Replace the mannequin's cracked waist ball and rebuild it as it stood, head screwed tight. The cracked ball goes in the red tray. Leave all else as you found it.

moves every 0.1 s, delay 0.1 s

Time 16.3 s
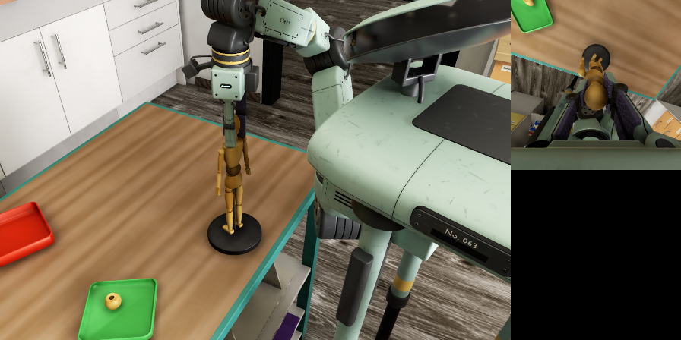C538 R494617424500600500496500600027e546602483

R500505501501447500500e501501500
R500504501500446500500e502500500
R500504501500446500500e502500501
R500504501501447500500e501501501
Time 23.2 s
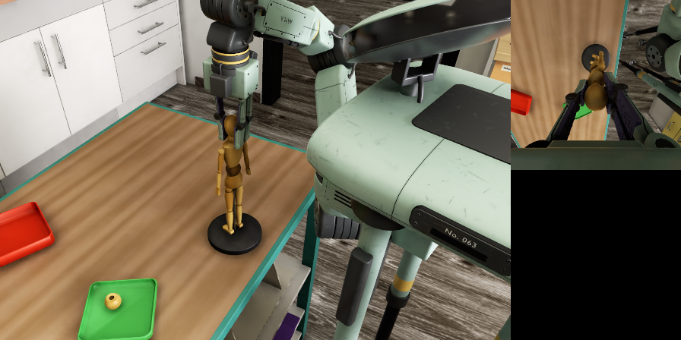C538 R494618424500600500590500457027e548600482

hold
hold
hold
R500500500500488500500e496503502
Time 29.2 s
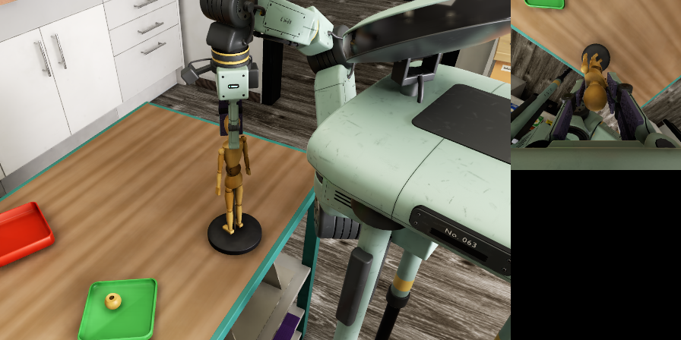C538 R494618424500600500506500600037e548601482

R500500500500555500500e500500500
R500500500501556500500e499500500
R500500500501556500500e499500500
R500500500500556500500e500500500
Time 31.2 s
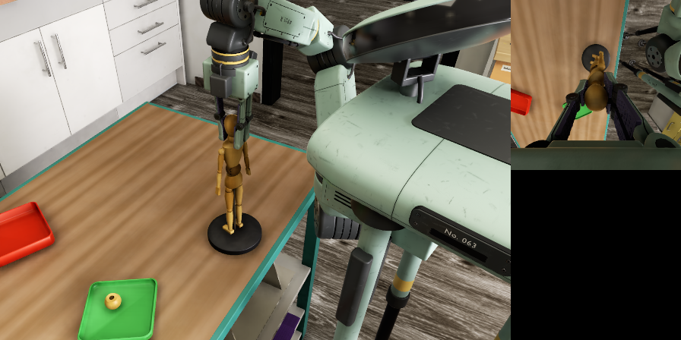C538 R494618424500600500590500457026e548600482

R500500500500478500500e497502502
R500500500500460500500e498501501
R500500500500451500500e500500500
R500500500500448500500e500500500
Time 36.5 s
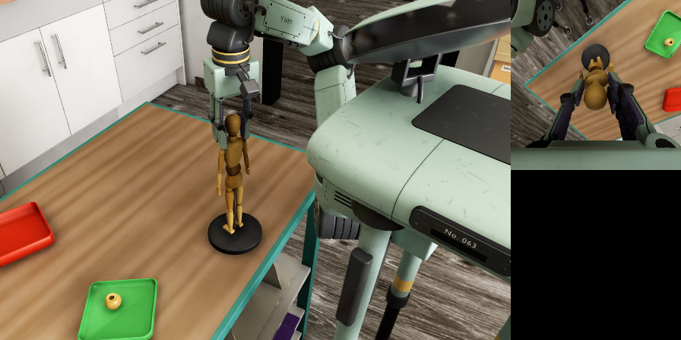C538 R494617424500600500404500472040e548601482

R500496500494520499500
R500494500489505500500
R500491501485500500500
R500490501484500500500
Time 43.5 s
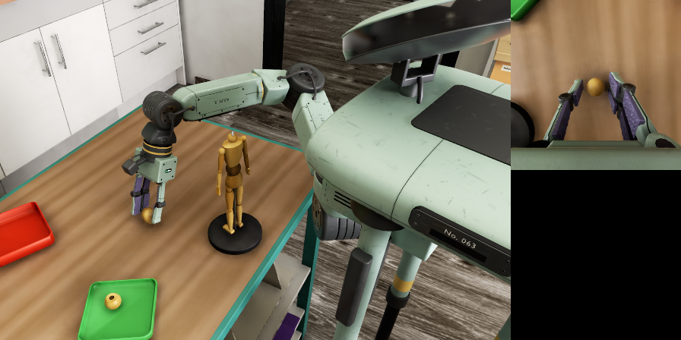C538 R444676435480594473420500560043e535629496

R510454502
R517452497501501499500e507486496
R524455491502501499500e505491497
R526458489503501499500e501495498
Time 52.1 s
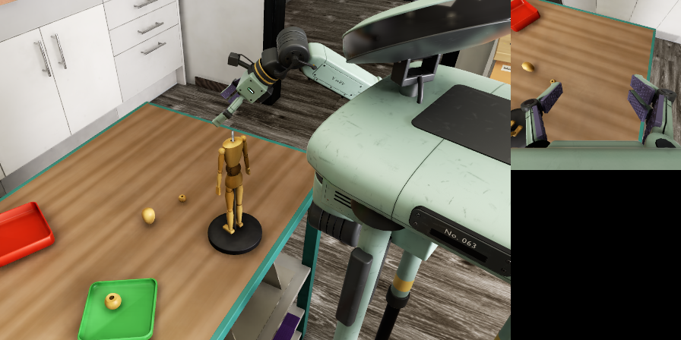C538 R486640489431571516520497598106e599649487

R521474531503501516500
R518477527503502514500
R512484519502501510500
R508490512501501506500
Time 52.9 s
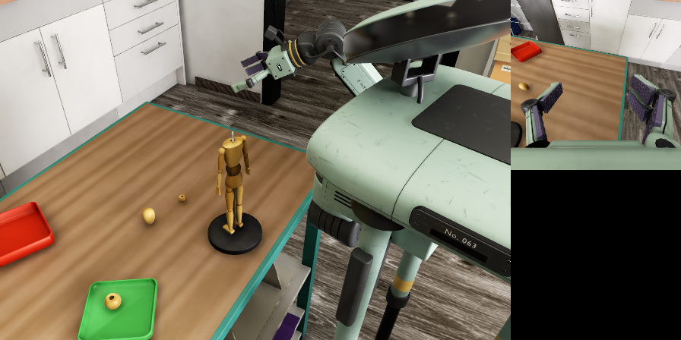C538 R496628504416550520523498597106e606666482

hold
hold
hold
R499500499
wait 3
B499501499
B497504497
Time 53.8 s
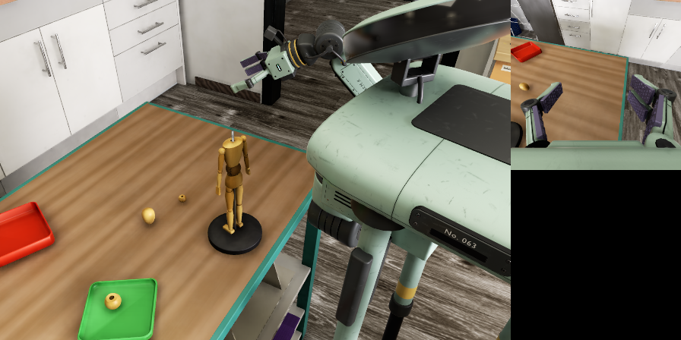C538 R496628504416550520523498597106e606666482

B494508494
R500500499 B491513491
B488517488
B486521484
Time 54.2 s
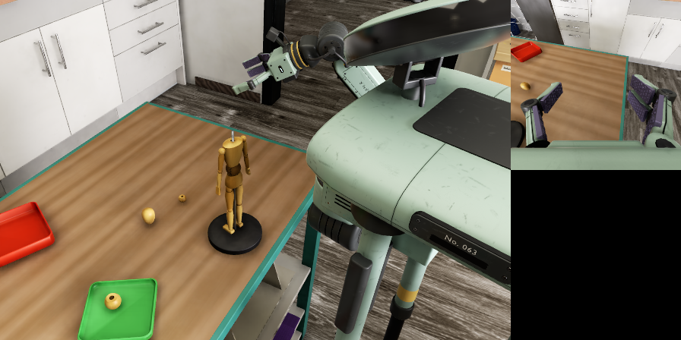C538 R498628501416550522525499597106e608666475

B483525481
B480529478
B478533476
B476536474
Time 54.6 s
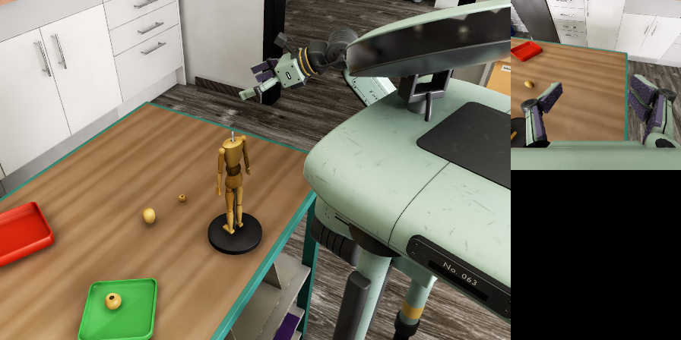C538 R504628493418550527530499595106e612666459

B475538473
B473540470
B473542469
B472543468
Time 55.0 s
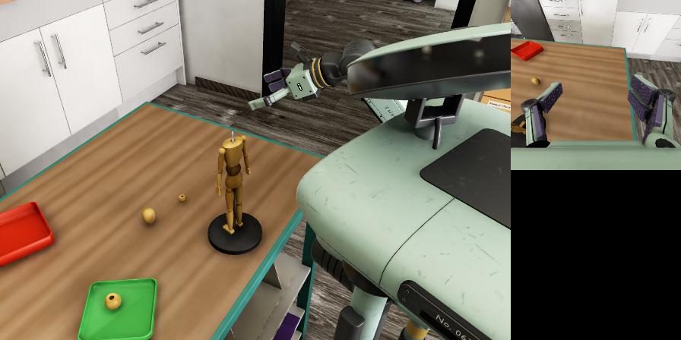C538 R510628482420550533537499593106e615666443

B471543468
B470544467
B470546466
B471545467
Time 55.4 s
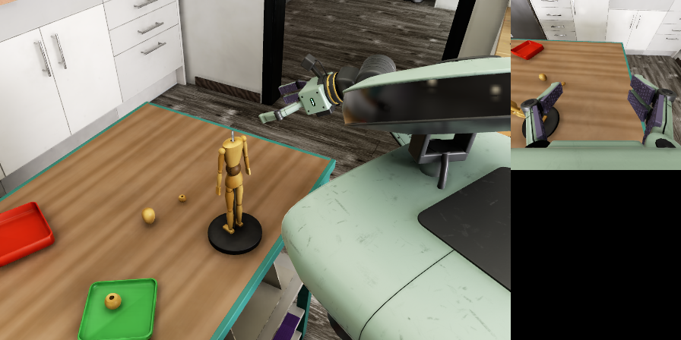C538 R518628465424550542547499588106e618666411

B471544468
B471543468
B473540470
B475538472
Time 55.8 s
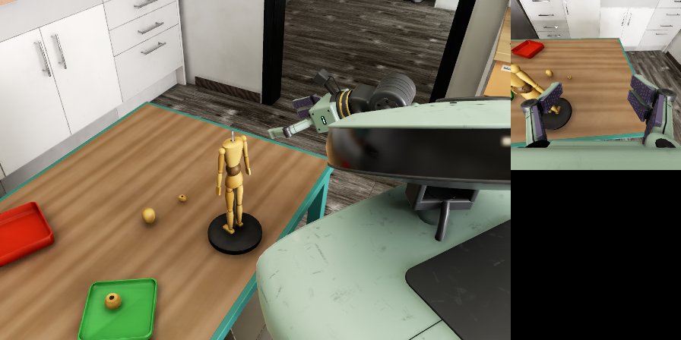C538 R522628451428550548555498584106e618666392

B477536474
B477534475
B479531477
B482526480
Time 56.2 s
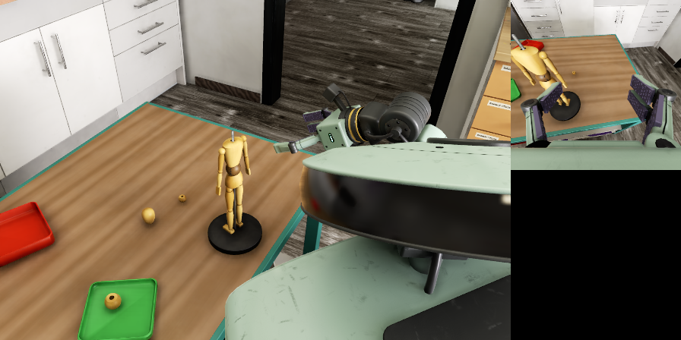C538 R526628438432550554561498579106e616666372

B485522483
B487519486
B490515489
B493510492
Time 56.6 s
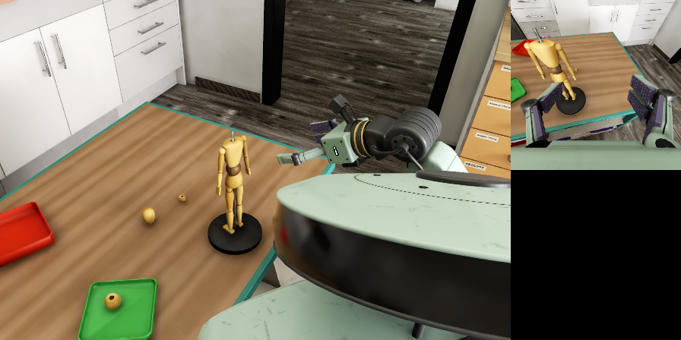C538 R527628429435550557566498575106e614666358

B496506495
hold
hold
hold
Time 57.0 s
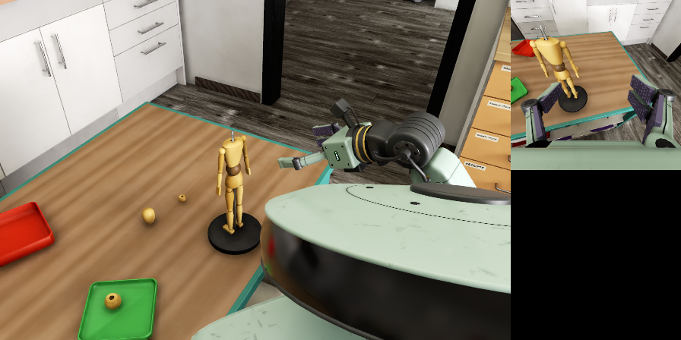C538 R528628426436550559567498574106e614666354

hold
hold
R489498496502500502500
R476497492504500505500
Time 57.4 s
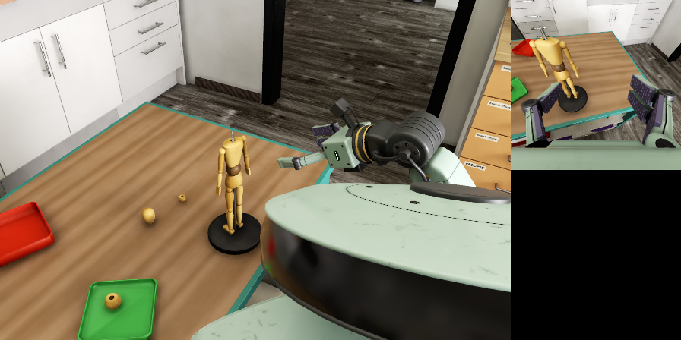C538 R528628426436550558567498574106e614666354

R465495488506500507500
R458494485507500509500
R459494485506500509500
R465495487505500507500
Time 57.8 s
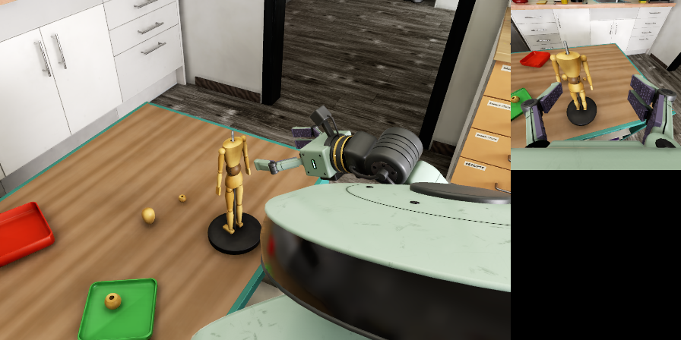C538 R512626421431537563567499574106e612668358

R476496491504500505500
R484498494503500504500
R493499498
hold
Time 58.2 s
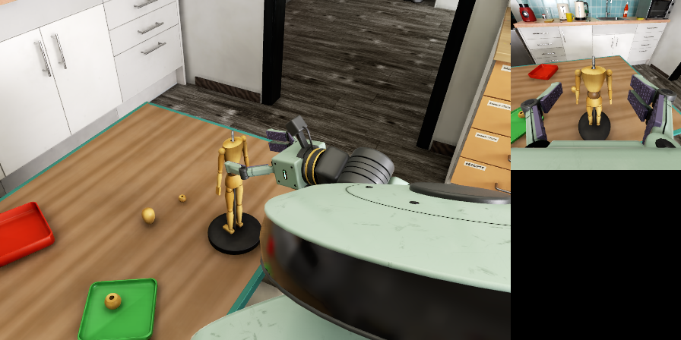C538 R503624417429529565568500574106e611667360

hold
hold
R500500500
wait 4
R501500501
hold
hold
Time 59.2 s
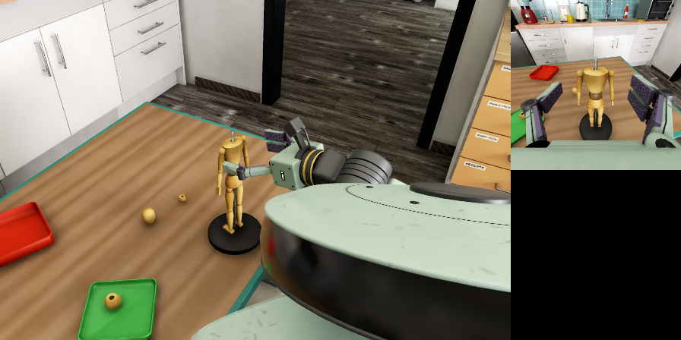C538 R502624417429529565567500574106e611667360

hold
R494503506500500500486
R488505512
R486506514
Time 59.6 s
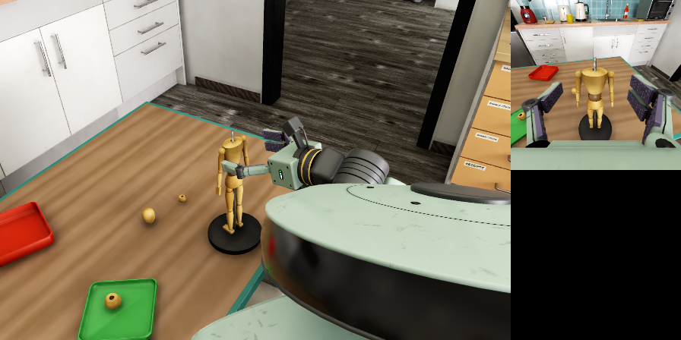C538 R500625420429529564567500574100e609667363

R488505512
R491504508
R494502505
hold
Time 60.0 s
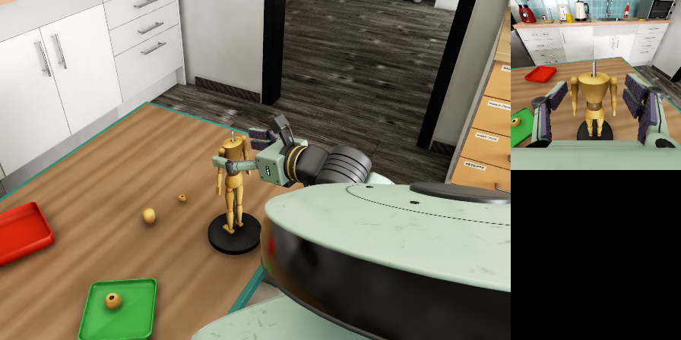C538 R496627424429529564567500574092e607667366

R500500501
R501500500501500500475
hold
hold
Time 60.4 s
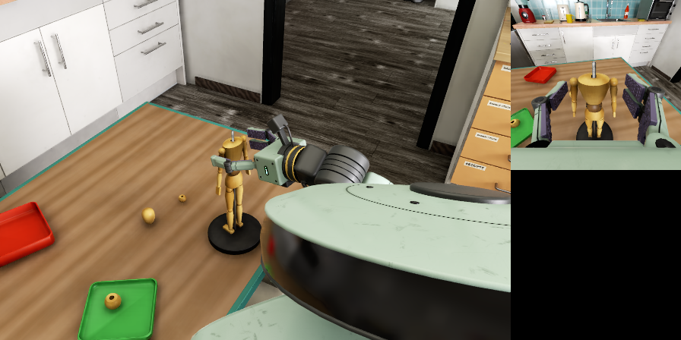C538 R496627424429528565567500574090e607667367

hold
hold
hold
hold
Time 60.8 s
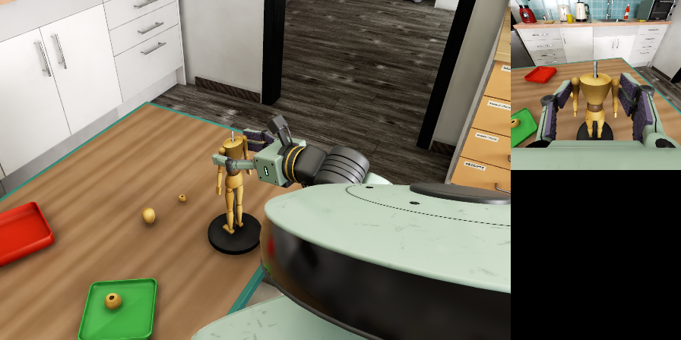C538 R495627424429528564567500574077e607667366

hold
hold
hold
R500492501
R500483501
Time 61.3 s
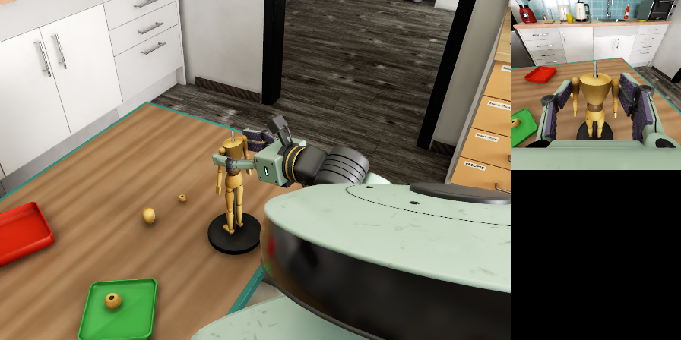C538 R495627424429528564567500574077e607667366

R500476501
R500475501500500500500
R500475501
R500475500
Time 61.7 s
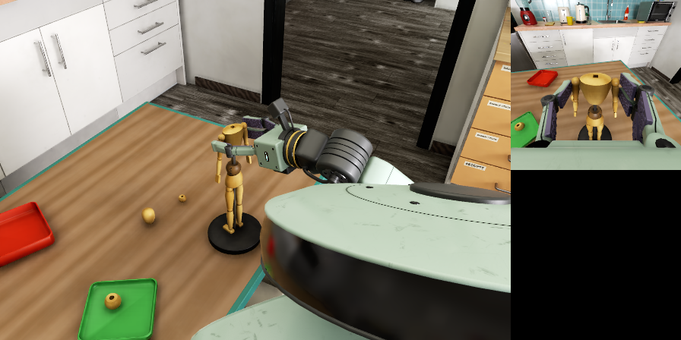C538 R495618424429529564567500574077e606659369

R500474500
R499475501
R491479506
R480483512501500501500
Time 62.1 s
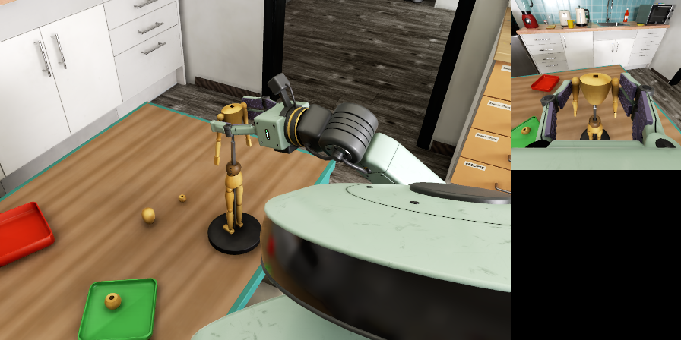C538 R495606424429529564567500574077e604648372

R466491520502501501500
R457498527502502500500
R454505530501501498500
R456510532499501496500
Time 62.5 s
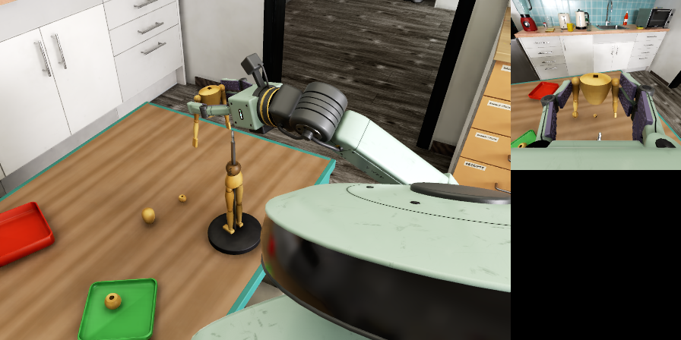C538 R480603434430528566568498573077e593639382

R461518534495501494500
R470526534492501490500
R481533531490501487500
R493535525488501486500
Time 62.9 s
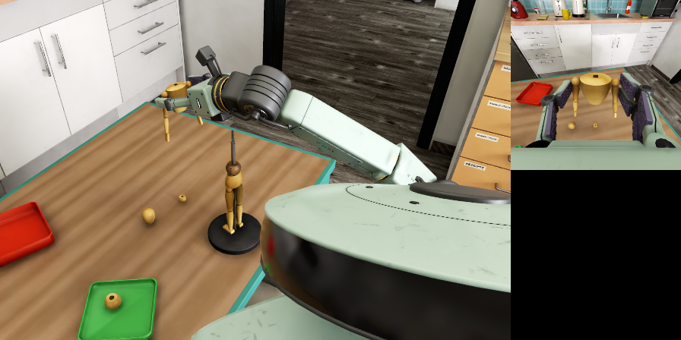C538 R464612448435542563568496573077e579631391

R504535520487501486500
R510534516487501486500
R515534513486501486500
R517533510486500486500
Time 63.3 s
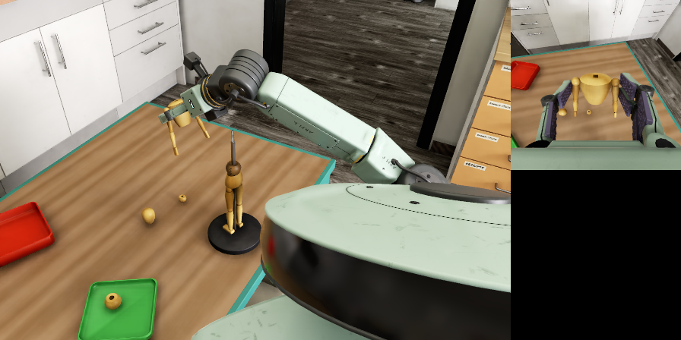C538 R466625456445563555568496573077e574629393

R521533509486500485500
R522533508487500485500
R524532507487500486500
R526533506486500486500
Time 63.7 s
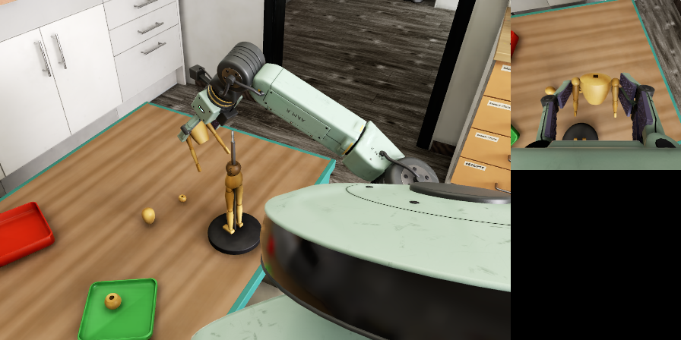C538 R474639460460583540568497574077e569627395

R526532505486500486500
R525532505487501486500
R525531505487501486500
R526532505486500486500
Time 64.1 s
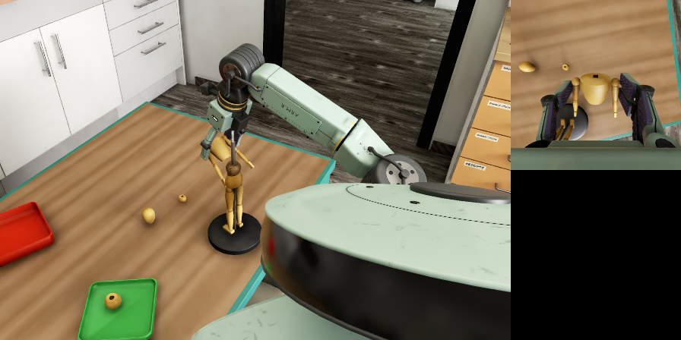C538 R486655463482596519567498574077e563628398

R526531505486500486500
R526532505487500485500
R523528505488500487500
R520524504490500489500
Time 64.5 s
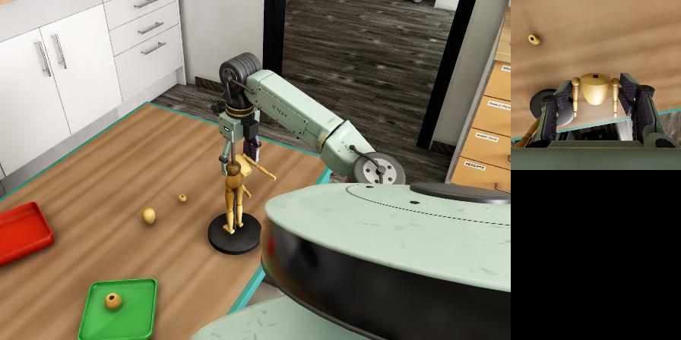C538 R498669465502600499567499574077e555631402

R515518503493500492500e486501505
R509511502495500495500e490497502
R504504501498500497500
hold
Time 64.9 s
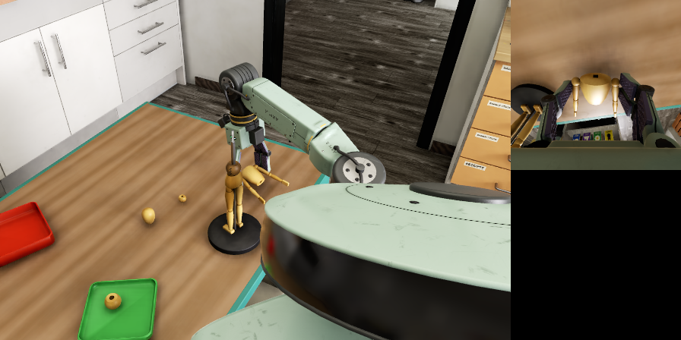C538 R503676466512599488567500574077e551631403

R500500500
hold
hold
hold
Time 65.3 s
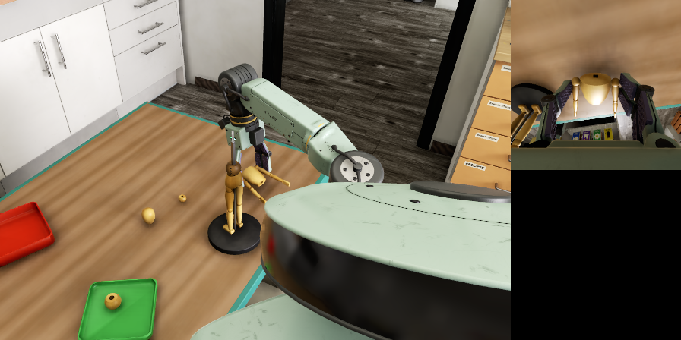C538 R503676466513598489567500574077e551631403

R500507500
R500513500499500501500
R500515500
R499512500499500501500
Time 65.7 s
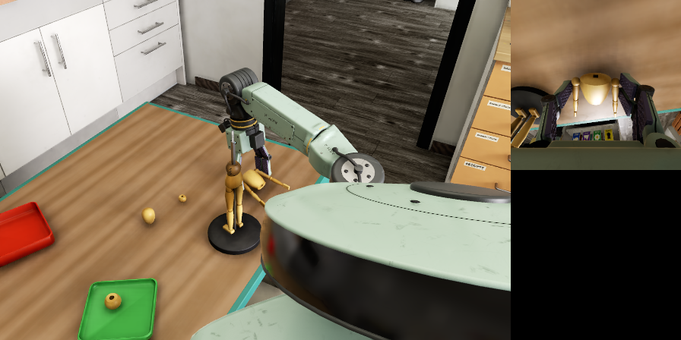C538 R503680466512598488567501574077e552633404

R499508500
R500506500500500501517
hold
hold
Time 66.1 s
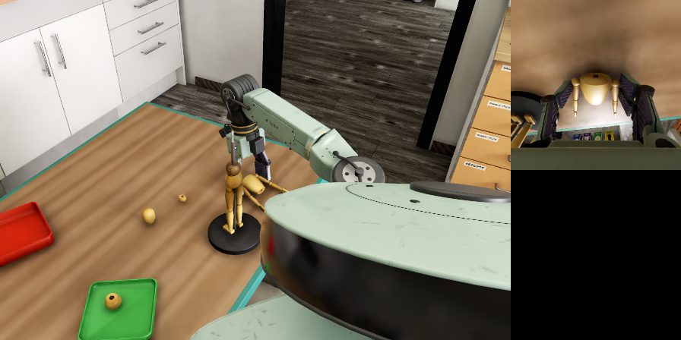C538 R503683466511599488567502574082e552634404

hold
hold
hold
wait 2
R499488501
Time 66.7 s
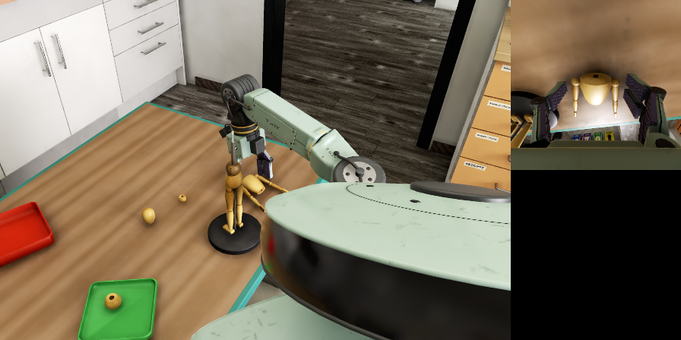C538 R503683466511599488567502574094e552634404

R497475502500500500460
R494461498502501501460
R493455492504502502460
R492453483506504503465
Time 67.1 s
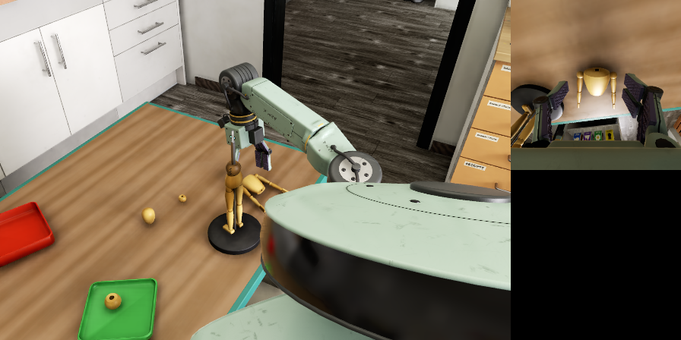C538 R501670466510599489568501574083e550627402

R492457475507506504500
R491458471508507505500
R491459471509507506500
R491458470508507506500
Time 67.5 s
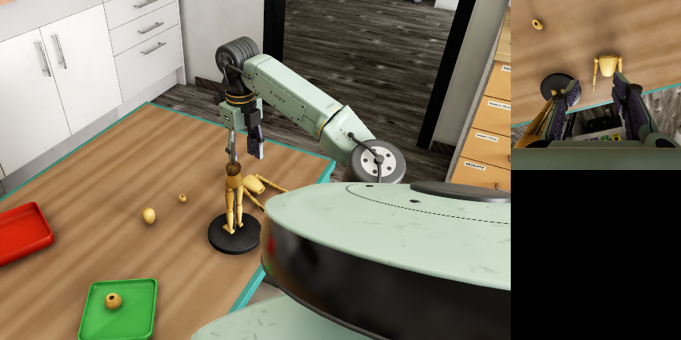C538 R498654457504600499573498568052e557619397

R491459471508507506500
R490459471508506506500
R491460470507506506500e512487485
R495465465507507507500e517497488
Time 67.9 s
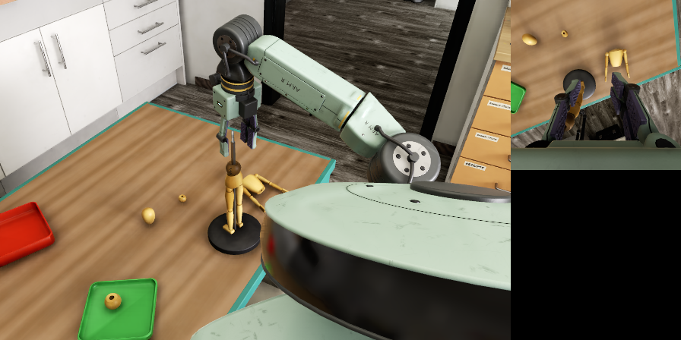C538 R494633442495599514580496559052e566608387

R500473462508508508500e525498483
R505487463508507508500
R508498465507506507500
R508505475504504505500
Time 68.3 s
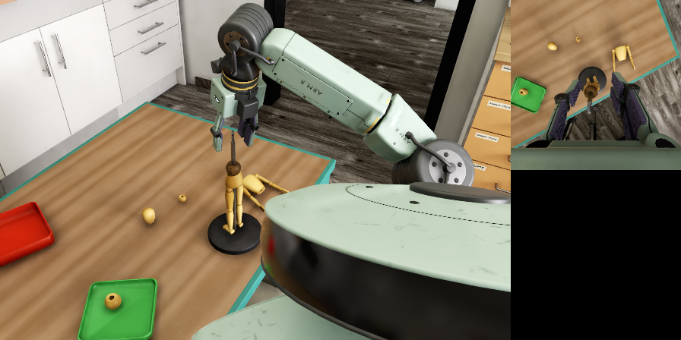C538 R494624426486595527587498550052e579608378

R506506485501502503500
R503504493
hold
hold
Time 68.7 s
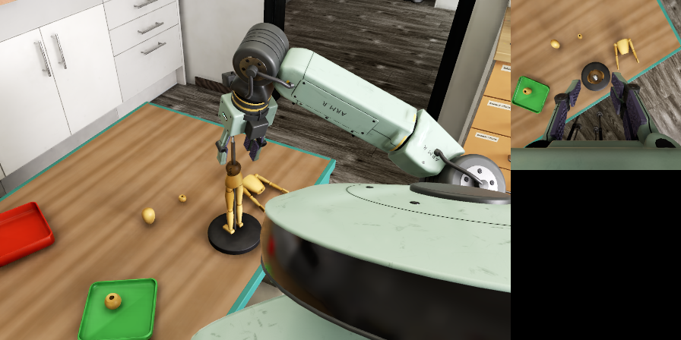C538 R496626420484594530588500547052e583610376

R501500501500500500500
hold
R500500500
hold
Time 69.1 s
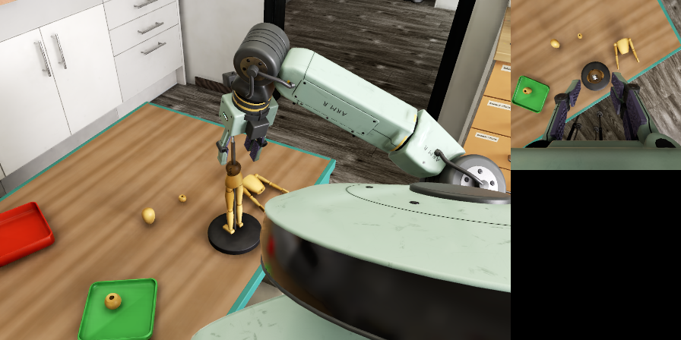C538 R497626420484594530588500547052e583610376

hold
R498509503500500500488
R496518505
R496521506
R497518505
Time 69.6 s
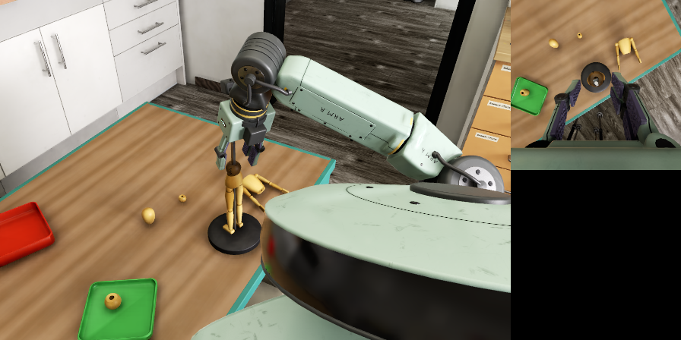C538 R495632422484594530588500547052e583612377

R498513504
R498508503
hold
R500501500
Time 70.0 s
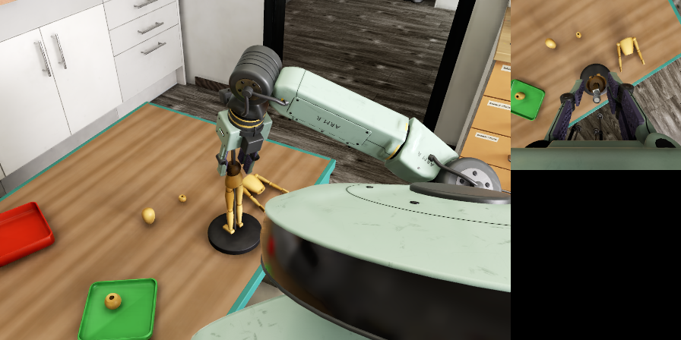C538 R494636423484594530588500547040e584613378

R500500500500500500479
hold
hold
hold
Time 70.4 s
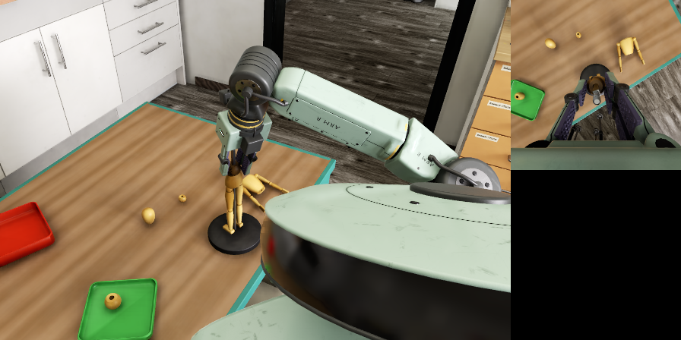C538 R495636423484594530588500547030e584613378

hold
hold
hold
hold
